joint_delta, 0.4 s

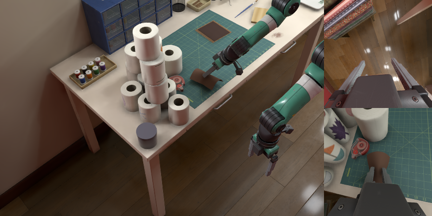R joints 0 -4 71 -35 -53 93, 286 -308 814, 30 -45 -84, -94 -31 -16, 22. L joints 0 50 3 0 -53 0, 421 199 866, 0 0 -100, 0 -100 0, 80. Torso joints 530. Base. Camera 977 593 1923, -28 -58 -77, -87 50 -5

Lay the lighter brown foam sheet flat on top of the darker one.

R519467552489501483499 L500500499500501500500 B500500500
